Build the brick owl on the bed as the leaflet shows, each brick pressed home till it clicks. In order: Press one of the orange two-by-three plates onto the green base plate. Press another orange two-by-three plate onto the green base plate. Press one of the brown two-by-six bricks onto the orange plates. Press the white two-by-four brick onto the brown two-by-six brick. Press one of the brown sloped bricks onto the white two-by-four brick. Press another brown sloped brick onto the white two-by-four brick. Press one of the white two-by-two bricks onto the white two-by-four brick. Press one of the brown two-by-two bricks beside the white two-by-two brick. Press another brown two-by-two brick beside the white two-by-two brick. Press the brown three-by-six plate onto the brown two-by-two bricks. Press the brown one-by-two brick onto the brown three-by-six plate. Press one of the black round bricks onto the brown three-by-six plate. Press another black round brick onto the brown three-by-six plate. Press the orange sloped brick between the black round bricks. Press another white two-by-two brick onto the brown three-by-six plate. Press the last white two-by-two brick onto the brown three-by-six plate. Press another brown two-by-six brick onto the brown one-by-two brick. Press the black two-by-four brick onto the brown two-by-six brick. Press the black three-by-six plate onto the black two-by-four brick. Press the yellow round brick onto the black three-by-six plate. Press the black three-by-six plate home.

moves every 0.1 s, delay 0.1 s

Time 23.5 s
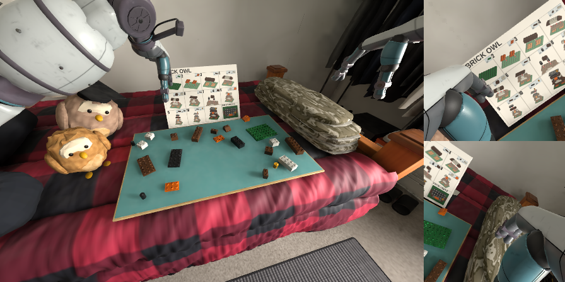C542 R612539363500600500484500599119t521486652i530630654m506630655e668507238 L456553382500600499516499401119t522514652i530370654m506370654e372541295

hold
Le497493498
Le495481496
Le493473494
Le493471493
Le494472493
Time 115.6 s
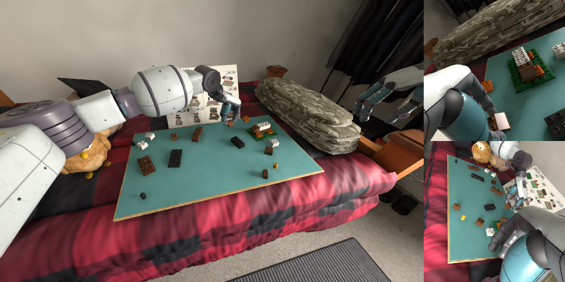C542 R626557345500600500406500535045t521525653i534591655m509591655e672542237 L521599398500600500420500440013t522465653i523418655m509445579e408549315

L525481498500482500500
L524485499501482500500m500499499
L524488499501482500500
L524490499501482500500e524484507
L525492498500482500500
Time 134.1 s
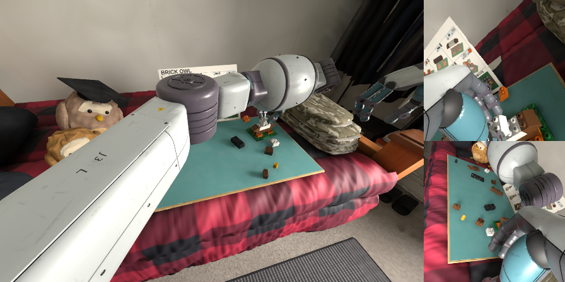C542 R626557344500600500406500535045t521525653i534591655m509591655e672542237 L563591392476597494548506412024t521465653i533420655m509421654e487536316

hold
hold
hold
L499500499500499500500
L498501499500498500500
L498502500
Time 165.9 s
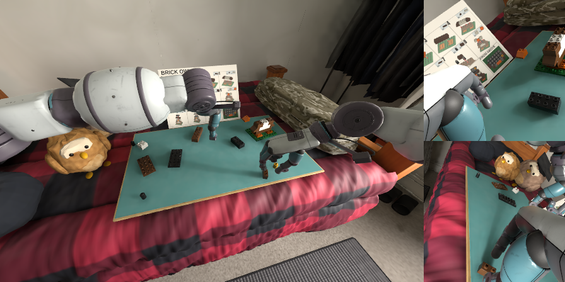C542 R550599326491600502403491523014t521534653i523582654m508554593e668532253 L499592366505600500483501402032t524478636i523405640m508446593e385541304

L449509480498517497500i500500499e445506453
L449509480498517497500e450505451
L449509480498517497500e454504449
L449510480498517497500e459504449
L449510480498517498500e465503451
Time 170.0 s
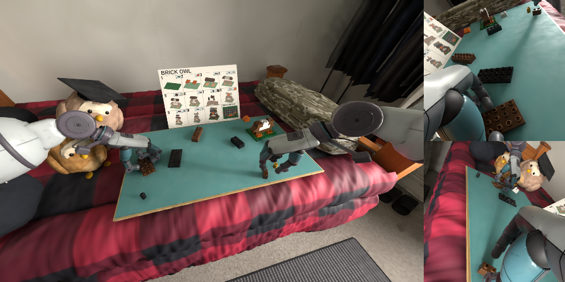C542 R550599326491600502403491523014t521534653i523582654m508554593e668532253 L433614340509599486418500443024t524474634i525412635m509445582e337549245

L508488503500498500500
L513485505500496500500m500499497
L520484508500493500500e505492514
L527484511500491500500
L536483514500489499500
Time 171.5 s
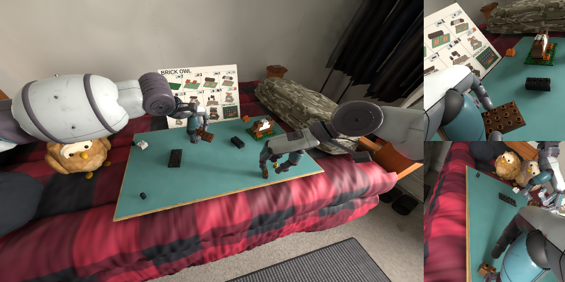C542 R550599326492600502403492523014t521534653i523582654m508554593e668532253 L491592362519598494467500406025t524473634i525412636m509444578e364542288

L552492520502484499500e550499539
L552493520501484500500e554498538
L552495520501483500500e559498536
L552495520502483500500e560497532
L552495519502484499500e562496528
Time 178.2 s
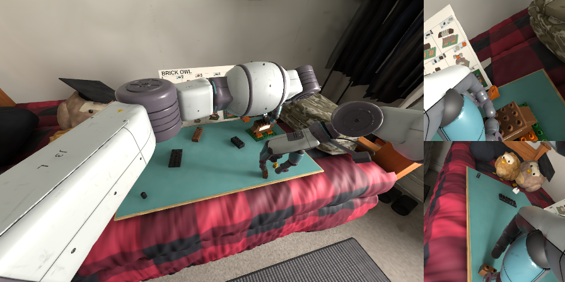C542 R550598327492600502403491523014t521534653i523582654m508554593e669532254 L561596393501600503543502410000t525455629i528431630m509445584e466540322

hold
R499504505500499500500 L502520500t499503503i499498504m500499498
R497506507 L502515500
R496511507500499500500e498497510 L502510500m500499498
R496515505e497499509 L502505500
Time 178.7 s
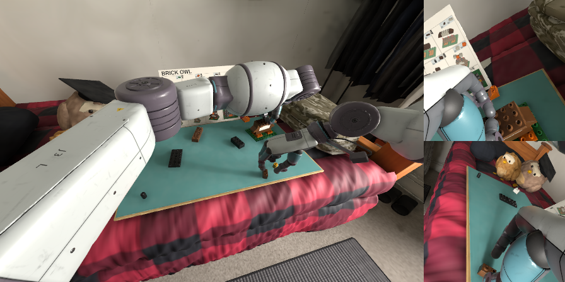C542 R549599327492600502403491522014t521534653i523582654m508554593e668531256 L561596392501600502543502410000t525454629i528431630m509445581e466539322

R498515502e498500507 L503500500t499503503i499497504
R500513501e499500504 L502496500i499496504m500501501
R500509500 L501492500t500502502i499496503m500501503
R500506500t500501500 L500489499i499496502m500501512
Rt500505500i500497500 L498487498500501500500t500501501
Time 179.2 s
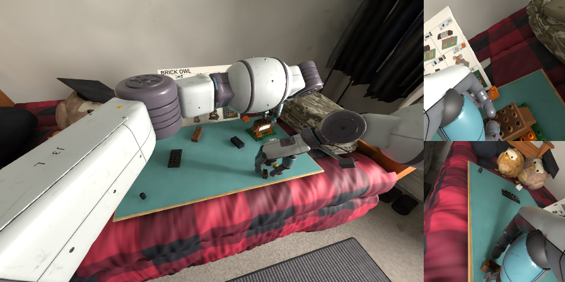C542 R547606328492600502403491521014t521534653i523582654m508554593e667531258 L561594391500600500542500409001t524457632i527427634m509445581e466537321

L494487496500503500500m500500509
L484487489500507500500m500500503
Rt500503500i500497500 L474488482500511500500e454490503
Rt500503500i500497500 L465490476501515500500
Ri500497500 L461492472501517500500
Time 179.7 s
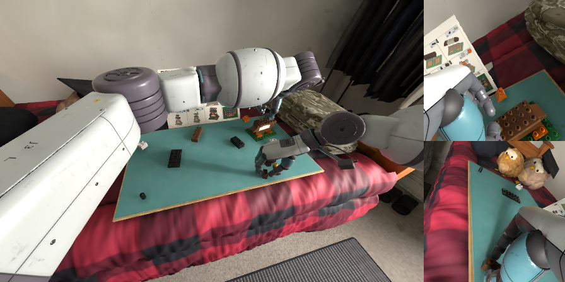C542 R547607328491600502403491521007t522539653i523579654m508554593e666531258 L555587387500600501533501406003t524458633i526425635m509446593e454534322

Rt499503500i500497500 L459496471500518500500e434499495
Rt499503500i500497500 L459499471500518501500e435499491
Rt500503500i501496500 L458501471500518501500e436501487
Rt500501500i500499500 L458502470499518500500e435503483
Rt501505498i501495498m500500498 L458503470499518500500e437505480
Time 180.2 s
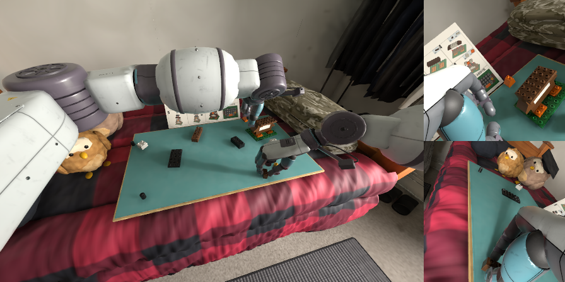C542 R547606328491600502403491521003t521542653i524575655m508554593e667531258 L534584372500600505501505400003t524458633i526425635m509446593e420532319

Rt501509497i501491497m500499496 L458504470500518500500e438506476
Rt502511497i502490497 L458504471500519499500e440505472
Rm500500496 L458505471499519499500e440506468
Rm500500496 L458505470500518499500e442507464
Rm500500496 L458505470500518499500e446506461
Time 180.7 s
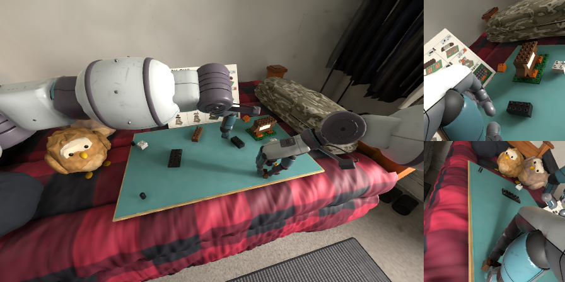C542 R548606328491600502403491521000t521543653i525574654m508554589e667531258 L512586356502600506467506406003t524458633i526425635m509446593e387535305

Rm500500496 L458506470500518500500e447505458
L458507471500519499500e450505454
Rm501500496 L459506471499519499500e452504451
L458506471499518499500e456502449
Rm500500496 L458507471500518499500e459501447
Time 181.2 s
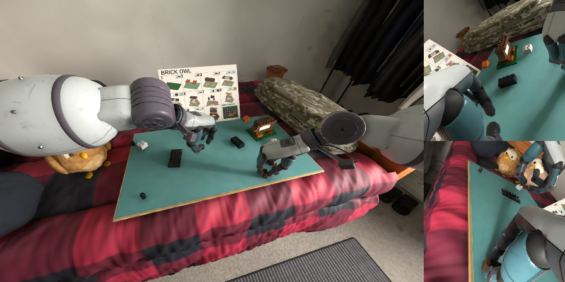C542 R548606328491600502403491521001t521543653i525574654m509554583e667531258 L490589340505600507437508423003t524458633i526425635m509446593e359538282

L458508471500518499500e462502445
Rm500501498 L458507471499519499500e466502445
L458507471499519499500e473502447
L458508472499518498500e476502447
L458509472499518498500
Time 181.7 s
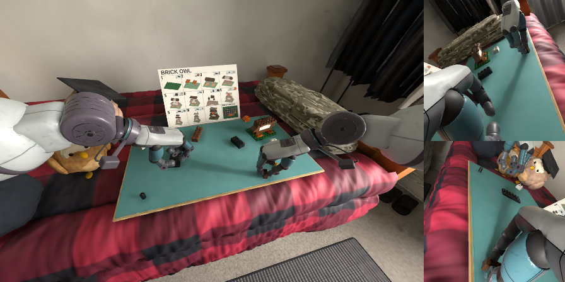C542 R548606328491600502403491521001t521543653i525574654m509555579e667531258 L467592324508599506415510448003t524458633i526425635m509446593e340539253

L458510472499518499500
L460509473499518499500
L465508477499516499500
L471508481499513500500
L480507487499509500500
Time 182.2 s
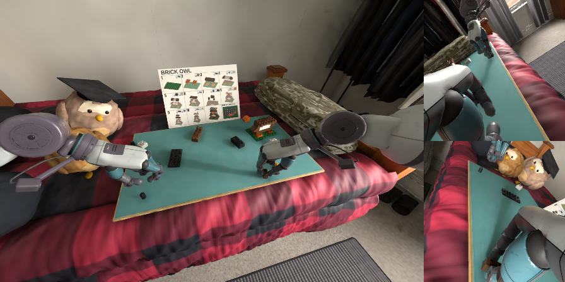C542 R548606328491600502403491521001t521543653i525574654m509555579e667531258 L447596309513599504403513478003t524458633i526425635m509446593e332541228

L488505493499505500500
L494503497
hold
hold
hold
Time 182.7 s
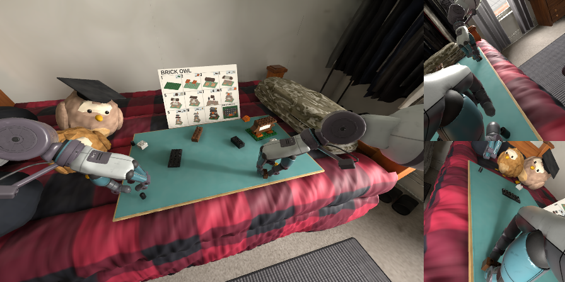C542 R548606328492600502403491521001t521543653i525574654m509555579e667531258 L440598305513599502402513486003t524458633i526425635m509446593e331541222

Lt500501501i500498502
Lt500509509i497487512
Lt500529520i495468519
Lt497545518i496455514
Rt503510497i501491497m500501500 Lt496543509i498462505
Lt499526501
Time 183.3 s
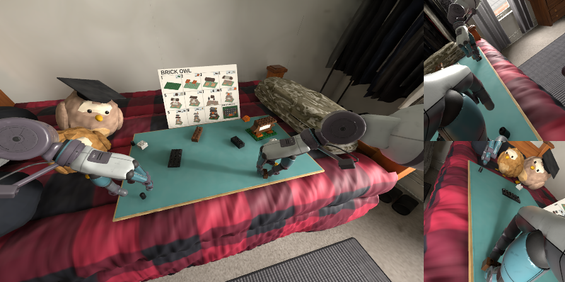C542 R548606328492600502403491521001t521543653i525574654m509555579e667531258 L440598305513599502402513486045t524485652i522393654m509446593e331541223

Lt500511498
Lt500505499i500497500
hold
hold
R500495501 Lt500494501i500503501
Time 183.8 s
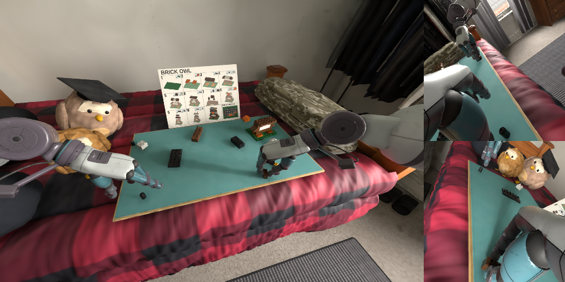C542 R548606328492600502403491521001t522543653i524574654m509556579e667531258 L440598305513599502402513486084t522513652i521371653m509446593e331541223

R500488503500501500500 Lt500490502i500506502
R502480510500504500500 Lt500487501i500509501
R503475519500508500500 Lt500489500i500510501
R505472530500513500500 Lt500491500i500510500
R507473538500517500500 Lt500492500i500510500
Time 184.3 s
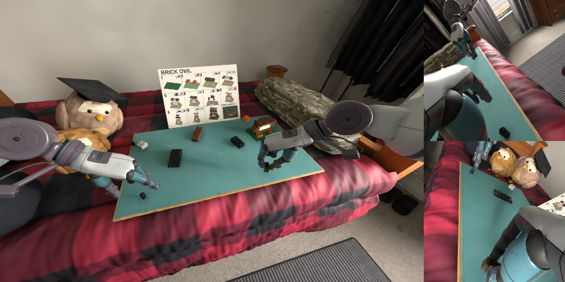C542 R548598332492600503404491527001t523543653i524574654m509556579e667530258 L440598305513599502402513486066t521500654i521381655m509446593e331542223

R508476541500518501500 Lt500491500i500510500
R508480541501519501500 Lt500490500i500511500
R508483541501519500500 Lt500490500i500511500
R507485541501519500500 Lt500491500i500511500
R507486542501519500500 Lt500491500i500511500
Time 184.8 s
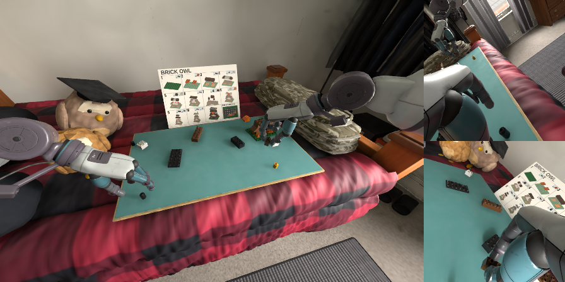C542 R552586353492600505418491557001t523543653i524574654m509556579e664523263 L440598305513599502402513486044t521486654i521398655m509446593e331542223

R507489542502519500500e491486516 Lt500491500i501511500
R508491542502518500500e490486517 Lt500491500i501511500
R508493541501518500500e488485519 Lt500491500i501506500
R507495541501519499500e486487522 Lt500491500i501506500
R507498540502518499500e485488522 Lt500499499i500504499
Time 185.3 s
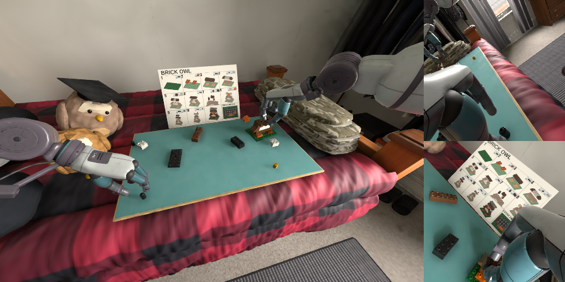C542 R556580376493599508443490581001t523543653i524574654m509556579e658514273 L440598305513599502402513486023t521473654i523414655m509446593e331542223

R506502536502516499500e486489520 Lt501496499i501509499m500500498
R506507529502513499500 Lt500498500i500502500m499500500
R504510519501509500500 Lt500498500
R502511509501505500500 Lt500493499i500504499m500500498
R501508503 Lt500499500i500498500m500500501
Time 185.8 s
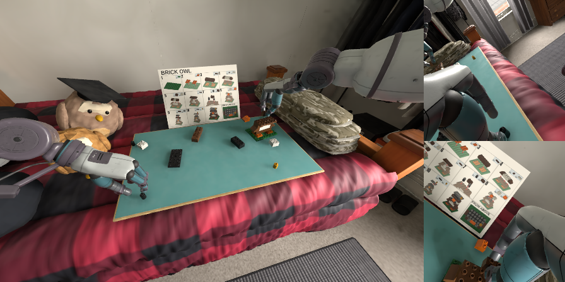C542 R559581393496599510466489593001t523543653i524574654m509556579e652510283 L440599305513599502402513486014t522467653i523419655m508446592e331542223

hold
hold
hold
R500503501500496499500
R501505501499493498500
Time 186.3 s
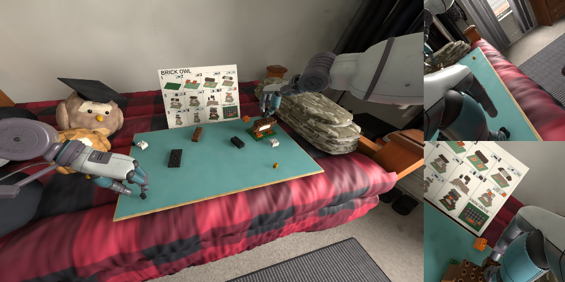C542 R559583394496599511467488594001t523543653i524574654m509556579e651510284 L440599305513599502402513486014t522466653i523418655m508446593e331542223

R501506501499494499500
R500506500
R500507500
R500506500
R500504500
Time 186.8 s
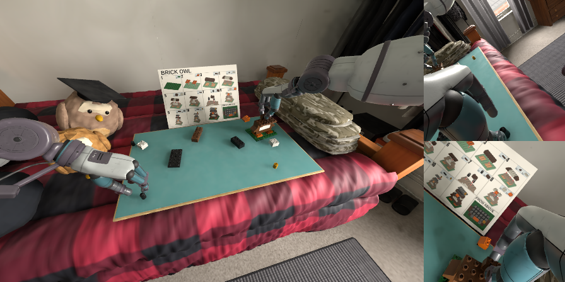C542 R560586394497599510460490591001t523543653i524574654m509556579e651510284 L440599305513599502402513486014t522466653i523418655m508446593e331542223

hold
hold
R500500500
R500497500
R500497499
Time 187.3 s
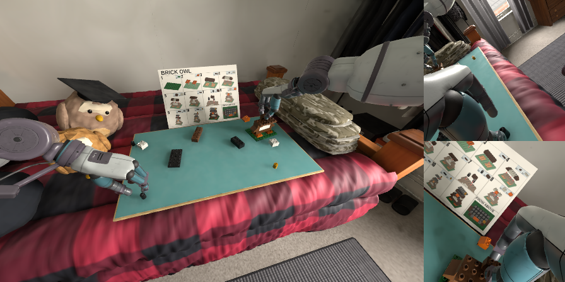C542 R560586394497599510460490591001t523543653i524574654m509556579e651510284 L440599305513599502402513486014t522466653i523418655m508446593e331542223

R500498498501500500500
R500501498
R500503499t501509497
R500504500
R500504500
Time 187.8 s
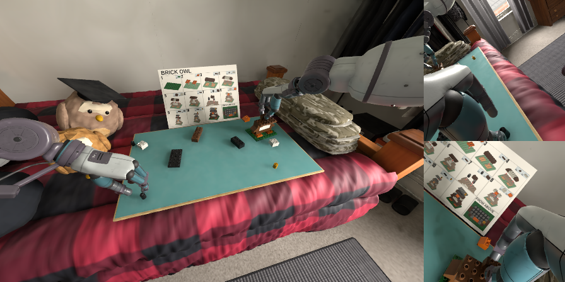C542 R560586394497599511460489591001t523543653i524574654m509556579e651511284 L440599305513599502402513486014t522466653i523418655m508446593e331542223

hold
hold
hold
R500501500t500505499i500495499
R500500500t500500501i500500501
Rt500499500i500501500
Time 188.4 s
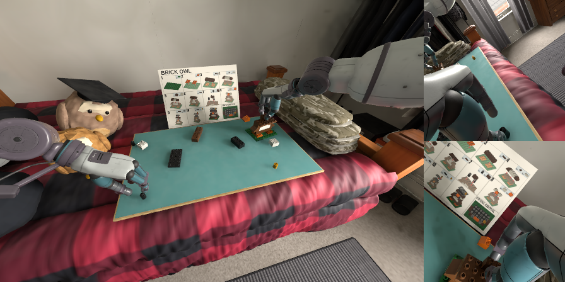C542 R560587394497599511460489591002t522543653i524575654m509556579e651511284 L440599305513599502402513486014t522466653i523418655m508446593e331542223

hold
R500500500t500499499i500501499
R500498500t500499500
Rt501496500i500503500
hold
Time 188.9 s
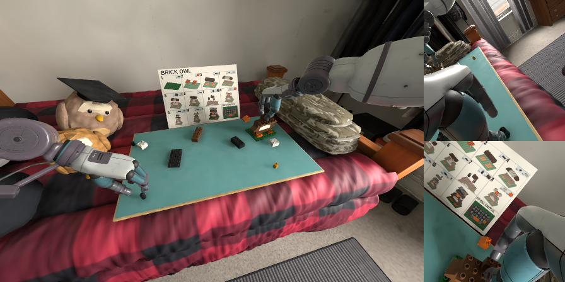C542 R560586394497599511460489591005t522541653i524577654m509556579e651511284 L440599305513599502402513486014t522466653i523418655m508446593e331542223

Rt500497500m500499502
Rt499498500i499502500m500499507
R500499500t499498500m500498509
R500494500m499499509
R501488499m500500503
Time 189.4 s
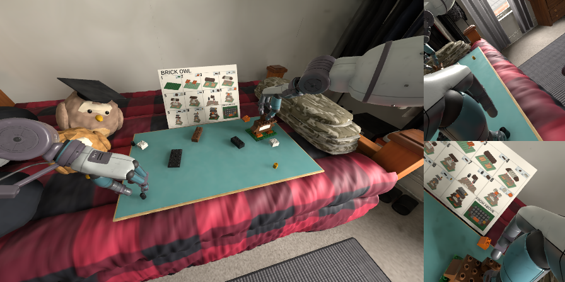C542 R560586394497599511460489591010t522537653i523580654m509554586e651510284 L440599305513599502402513486014t522466653i523418655m508446593e331542223

R503484495496500499500i500501500m500500503
R504484490493500498500t499499500m500500503
R504492490493500497500
R503501492494500498500m500501502
R502505496496500499500
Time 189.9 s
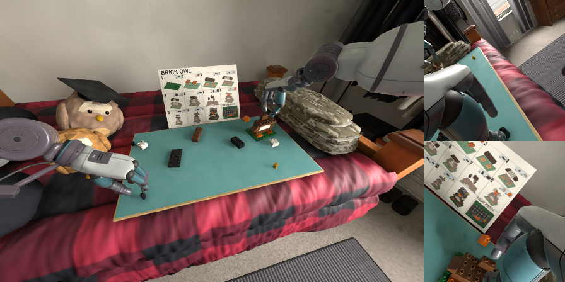C542 R561580390500600503460498592011t521536653i523581654m509554592e651507282 L440599305513599502402513486014t522466653i523418655m508446593e331542223

R501503499m500501501
R500503500
R499504500
R500505500
R500506500t500500501
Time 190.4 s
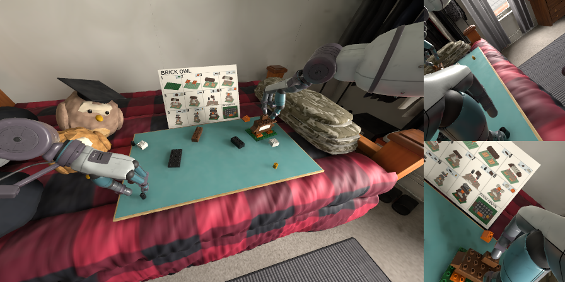C542 R562582389500600500460500592012t521535653i523581654m509555593e651507283 L440599305513599502402513486014t522466653i523418655m508446593e331542223

R501508500
R501509500i499500501
hold
R501508500
Ri499501501
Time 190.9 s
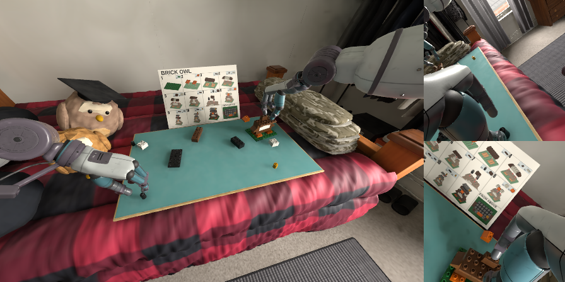C542 R562582389499600501460498592011t521535654i523580655m509555593e651508283 L440599305513599502402513486014t522466653i523418655m508446593e331542223

Ri499502501
R501507499
R501503499i499503501e500503501 L502502502
R500498500i499503500 L504506503499501501500
R500497501i499503500 L504512503
R500496501i500500499 L502515502e501501505
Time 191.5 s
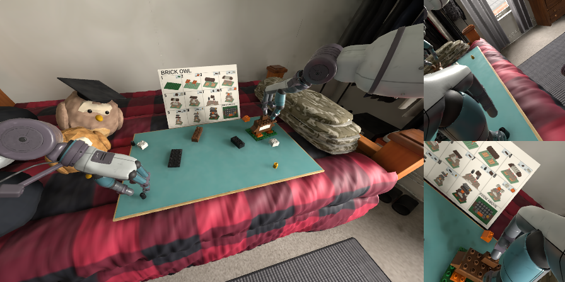C542 R562581389500600501460499592012t521535654i523582656m509555593e651508282 L441600306512599501402512487014t522466653i523418655m508446593e331542224

R502493499t500497500i500502500 L501515501e501499504
R505487498t500494500i499505500 L500512500e501501502
R514483496t500491500i499509500 L500509500
R524478494t500492499 L500506500t500499500i500501500
R535477490500501500500 Lt500496500i500504500
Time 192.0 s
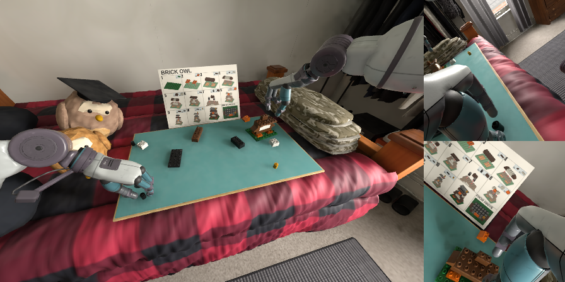C542 R566575388500600500460500592022t521529654i522588655m509555593e653508280 L442607306512599501402512487014t522466653i523418655m508446593e332543226

R543478488t500498500
R546480487 L500500500t500496500i500504500
R547482488499501500500 Lt499496500i500504500
R547484488 Li500504500
R547485487 Lt500496500i501504500
